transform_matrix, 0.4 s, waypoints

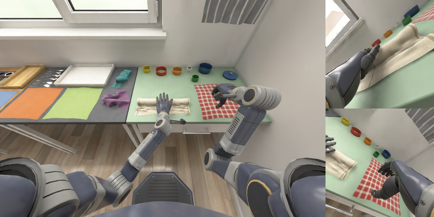R 483 -274 963, 21 0 -98, 98 0 21, 60, tips 15 9 124, 21 84 126, 4 84 125, -13 85 122, -28 87 109. L 550 -17 787, 49 0 -87, -87 0 -49, 28, tips 55 -104 74, 27 -141 101, 4 -153 102, -18 -145 98, -39 -121 88. Base. Head 0 53. Camera 107 -1 1379, 61 0 -80, 0 -100 0
right matrix: 0.000 0.978 0.207 0.483 1.000 0.001 -0.001 -0.274 -0.001 0.207 -0.978 0.963; gripper: 0.060; thumb: 0.015 0.009 0.124; index: 0.021 0.084 0.126; middle: 0.004 0.084 0.125; ring: -0.013 0.085 0.122; little: -0.028 0.087 0.109
left matrix: 0.004 -0.870 0.493 0.550 -1.000 -0.003 0.004 -0.017 -0.002 -0.493 -0.870 0.787; gripper: 0.028; thumb: 0.055 -0.104 0.074; index: 0.027 -0.141 0.101; middle: 0.004 -0.153 0.102; ring: -0.018 -0.145 0.098; little: -0.039 -0.121 0.088
base: 0.000 0.000 0.000
head: 0.002 0.919

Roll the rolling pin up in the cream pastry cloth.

right matrix: 0.000 0.978 0.207 0.483 1.000 0.001 -0.001 -0.274 -0.001 0.207 -0.978 0.962; gripper: 0.059
left matrix: 0.004 -0.870 0.493 0.551 -1.000 -0.002 0.004 -0.017 -0.002 -0.493 -0.870 0.784; thumb: 0.056 -0.104 0.074; index: 0.026 -0.143 0.098; ring: -0.018 -0.145 0.097; little: -0.040 -0.123 0.085
